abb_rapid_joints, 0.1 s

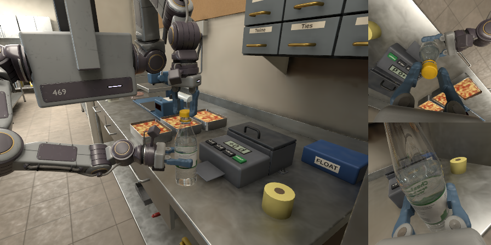R joints 52 6 73 90 -29 19 52, 338 193 986, 46 88 -11, 89 -46 0, 58. L joints 165 -10 -2 122 -14 -42 131, 338 189 1128, 0 0 -100, -86 -50 0, 30. Torso joints 572. Base. Camera 779 -72 1283, -81 47 -35, 51 86 -2
T_ROB_R: MoveAbsJ [51.7,5.9,73.3,89.9,-28.5,19.4,52.0], vmax, fine, tool0;
T_ROB_R: g_MoveTo 57.7;
T_ROB_L: MoveAbsJ [165.3,-9.8,-1.5,122.3,-13.7,-42.3,130.5], vmax, fine, tool0;
T_ROB_L: g_MoveTo 30.1;
Set_torso [571.9];
Set_base [0.0,0.0,0.0];

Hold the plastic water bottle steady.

T_ROB_R: MoveAbsJ [51.7,5.9,73.3,89.8,-28.4,19.5,52.1], vmax, fine, tool0;
T_ROB_R: g_MoveTo 53.1;
T_ROB_L: MoveAbsJ [164.2,-10.0,-1.5,122.7,-13.5,-40.8,130.4], vmax, fine, tool0;
T_ROB_L: g_MoveTo 0.3;
